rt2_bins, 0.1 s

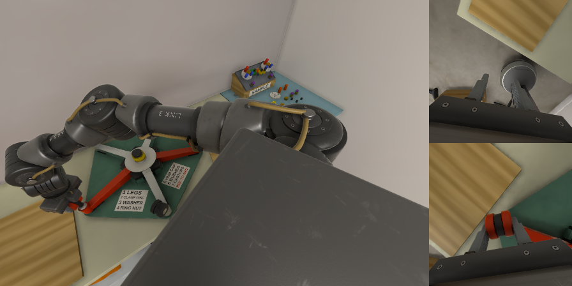R 632 46 102, 27 15 -95, 48 -88 0, 45. L 397 310 204, 0 0 -100, -12 -99 0, 51. Base. Head -57 52. Camera 88 -63 710, 34 -52 -79, -84 -54 0

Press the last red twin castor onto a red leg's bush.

0 128 128 125 128 128 128 178 128 128 128 128 128 128 137 128 128 128 128 128
